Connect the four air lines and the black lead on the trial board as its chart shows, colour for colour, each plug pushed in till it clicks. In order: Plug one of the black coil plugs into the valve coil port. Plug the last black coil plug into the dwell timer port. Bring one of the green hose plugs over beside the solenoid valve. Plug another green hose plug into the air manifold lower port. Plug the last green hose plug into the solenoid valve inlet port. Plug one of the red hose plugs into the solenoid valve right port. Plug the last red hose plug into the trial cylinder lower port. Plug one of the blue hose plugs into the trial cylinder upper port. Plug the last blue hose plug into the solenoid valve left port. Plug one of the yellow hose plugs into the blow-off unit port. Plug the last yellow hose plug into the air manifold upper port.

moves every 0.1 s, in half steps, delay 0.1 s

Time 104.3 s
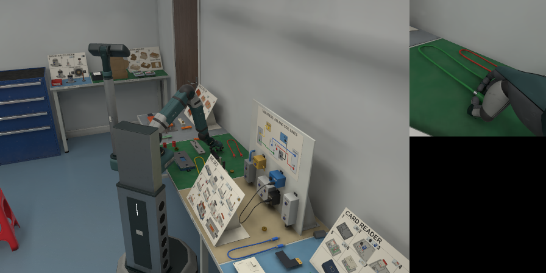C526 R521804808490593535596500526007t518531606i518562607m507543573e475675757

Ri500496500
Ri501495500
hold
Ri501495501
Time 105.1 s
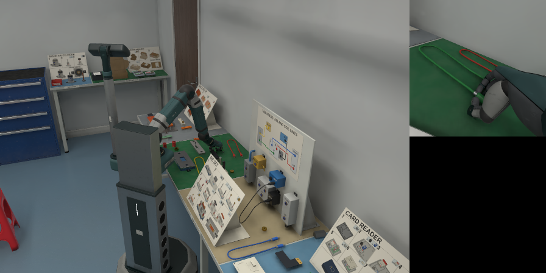C526 R521804808490593535596500526004t518531605i519556607m507544572e475675757

R501504498t500505499i501494498m500500497
Rm500500497
Rm500500497
Rm500500497
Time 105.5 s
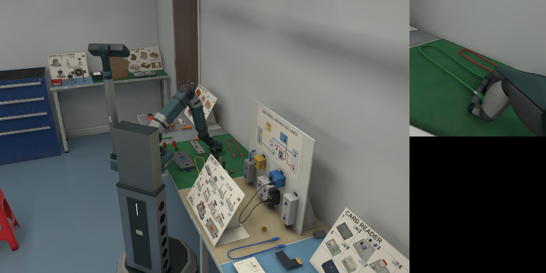C526 R521804808491593535596500526002t519533606i519557607m507544568e475675757

hold
R500504500497498500500t499503498m500500497
R502504501494494498500
R503504500490488497500
R504504501487486498500m500501498
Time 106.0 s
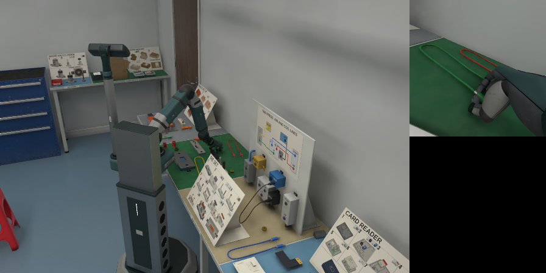C526 R521804808490594533596499529002t519533606i519557607m507544565e475675757

R503504502484482495500
R503504502483476493500
R505504504481474491500
R505502504480472490500
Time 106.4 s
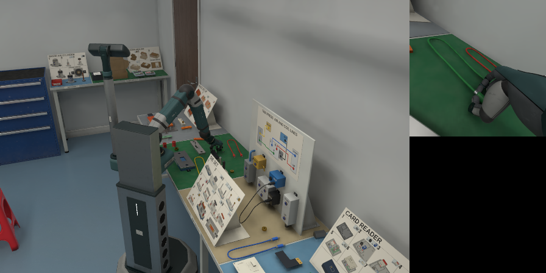C526 R522804808491598520590499543003t519533606i518557608m507545563e474674757

R505502504480470490500
R505504504481470489500
R503504502482470487500
R505504504482470487500
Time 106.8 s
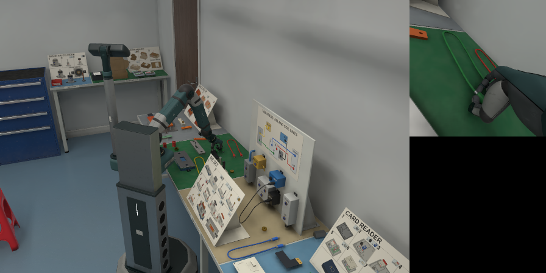C526 R523804808497600504579500561003t519533606i519557607m507545563e474674757

R505504504485472487500
R503504502485472487500
R504504501485470484500
R504504501486470482500t500504497i502492497
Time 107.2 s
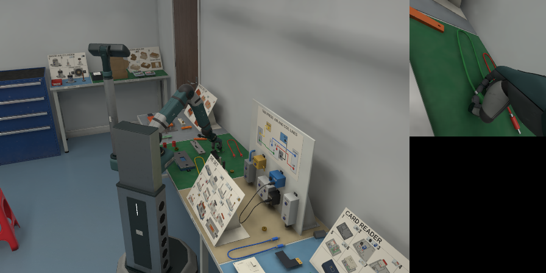C526 R525804808508600494564500577002t518533606i519556607m507545563e474674758

R504504501486470482500
R506504502486472482500
R504504501489472482500t499505497
R504504501488472479500
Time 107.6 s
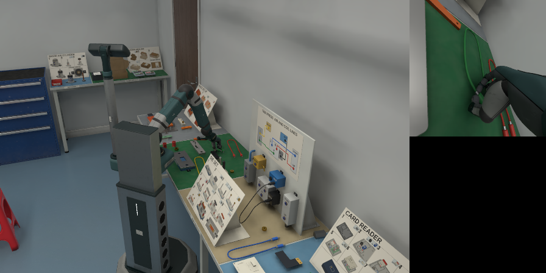C526 R526804808523597488547500588002t519534606i520556607m507545563e473675759

R504506501489472477500
R504506501490474476500
R504506501490476476500
R507506500492476474500
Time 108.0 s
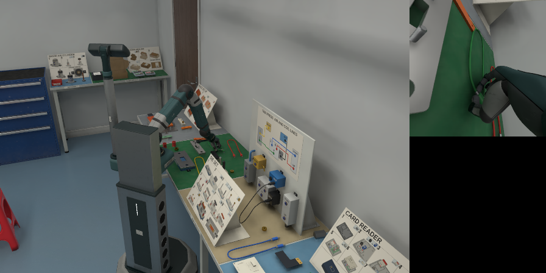C526 R527803809542590488528499596002t518534606i520556607m507545563e473675760

R507506498493478472500
R505508496494480474500
R505508496495482476500
R504508498495484479500
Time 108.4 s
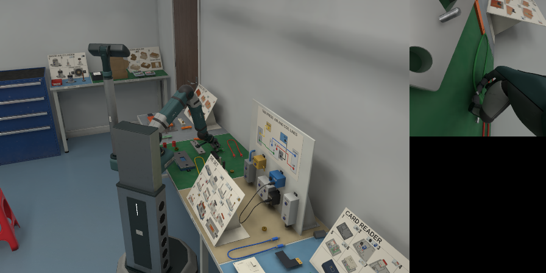C526 R529803809560580493513499599002t518534606i520556607m507545563e474677761

R504508498496488482500
R505508496498492486500
hold
R505508496497498498500
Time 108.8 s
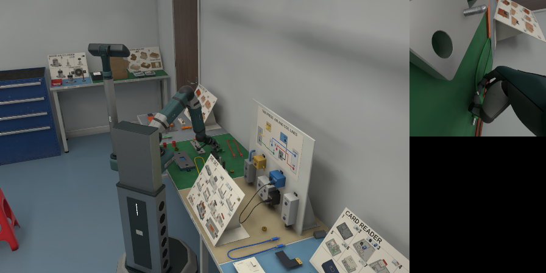C526 R529803809569572497506499600002t518534606i520556607m507545563e474679762

hold
hold
hold
hold
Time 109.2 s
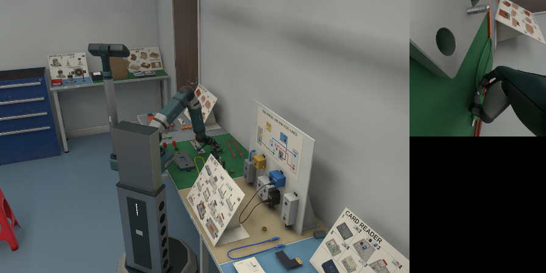C526 R529803809569572497505500600002t518534606i520556607m507545563e474679762

hold
hold
hold
hold
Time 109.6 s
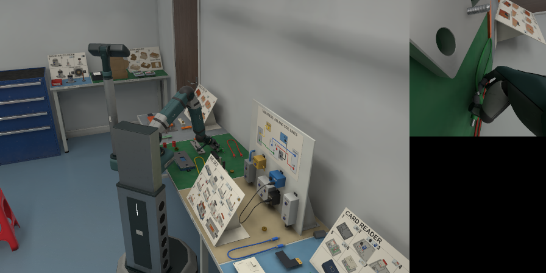C526 R529803809569572497505500600002t518534606i520556607m507545563e474679762

R502496497t500507497i500490496
R504480498t501514492i502484491m500500501
R503458500t502521487i504478485
R500440500500498497500t501518489i504481487m499500500
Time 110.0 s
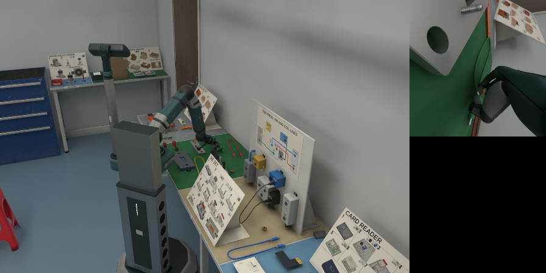C526 R530798809569572496505500600001t518534606i519555608m507545564e472675760

R503424500498496496500t501514493i503484491m500501498
R507410500496496495500t500510496i502488494
R513400499495496494500i502488493
R516398502495496494500t501511495i502487492
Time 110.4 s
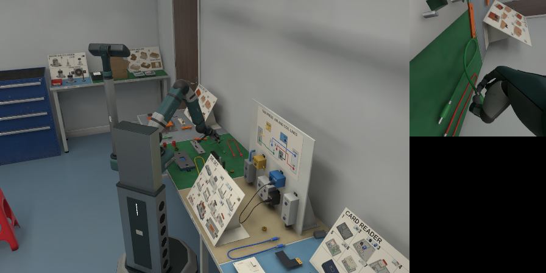C526 R531780809572569497502503600001t517535606i520555609m507546562e464663752

R521396505495496494500
R524394505495496494500t502512494i502486491m500499501
R520394503496496492500t502512494i503487492
R517394500496496492500
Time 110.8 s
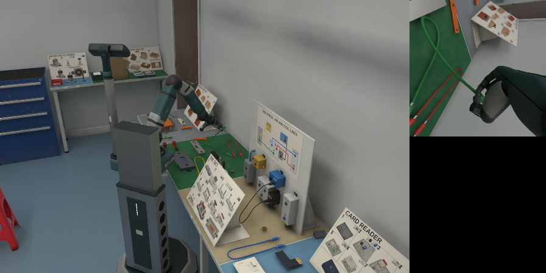C526 R535757810576565496499506600000t517536605i519554608m507545562e455654742

R515394496495496494500i503486491
R512394494495496494500t502513493
R510394490495498494500i503485490
R508394489495498494500t502514493
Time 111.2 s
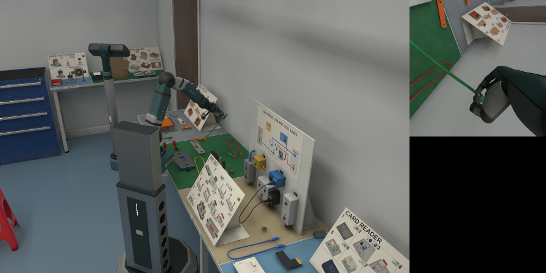C526 R538734809579561496497510599000t517536605i519553608m507545563e445648732

R509394491494498495500t503515492
R511394495494498495500i503484489
R514394498494496495500
R516396499494498495500t503516491
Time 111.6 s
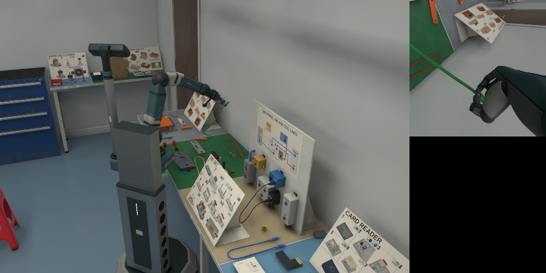C526 R540711808581558496495515599000t517536605i519553608m507545563e439645726

R517394500495498496500t503517490i504482487
R518396503495498496500t503519489i504481486
R518394506494496495500t504521487i505479484
R518394506492496497500t504522486i505479483
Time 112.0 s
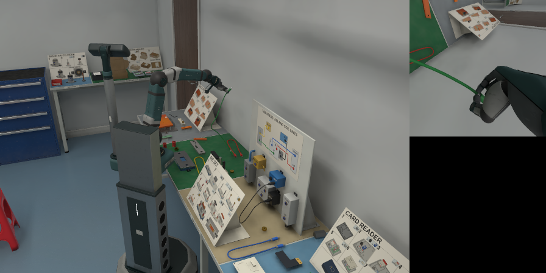C526 R543688809583556495493519598000t517536605i519553608m507545563e438645725

R519394504494498498500
R519396504494498498500
R518398503492496497500
R513402502491496499500
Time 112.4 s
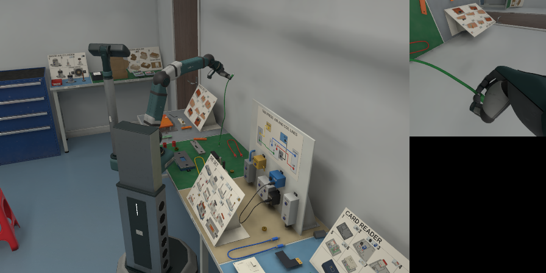C526 R547668810584554494491524597000t517536605i519553608m507545563e441646728

R512412501493498500500
R510424500496498499500
R507442498496498499500
R504458495496498499500
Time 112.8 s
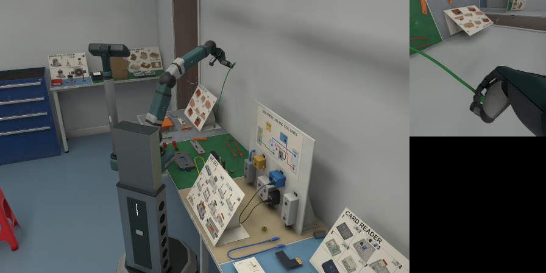C526 R549648810584554494489529595000t517537605i519553608m507545563e450650736

R502476497
hold
hold
hold
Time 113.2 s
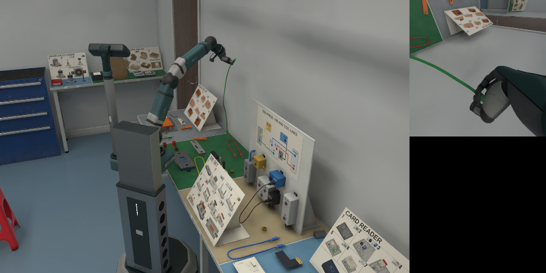C526 R549645810584554493488530595000t517537605i519553608m507545563e452651737

hold
hold
hold
hold
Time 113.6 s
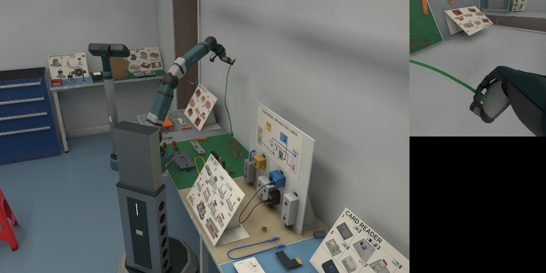C526 R549645810584554493488530595000t517537605i519553608m507545563e452651737

hold
hold
hold
hold
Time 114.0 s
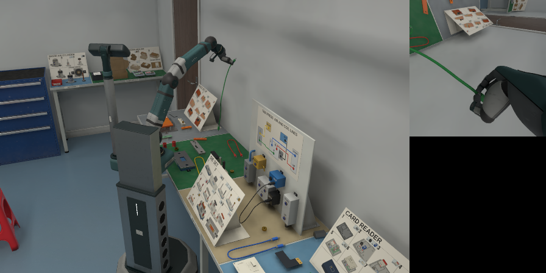C526 R549645810584554493488530595000t517537605i519553608m507545563e452651737

hold
hold
hold
hold
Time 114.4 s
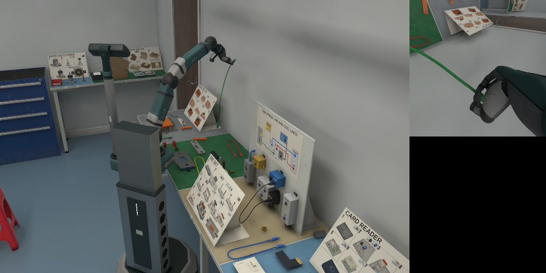C526 R549645810584554493488530595000t517537605i519553608m507545563e452651737

hold
hold
hold
hold
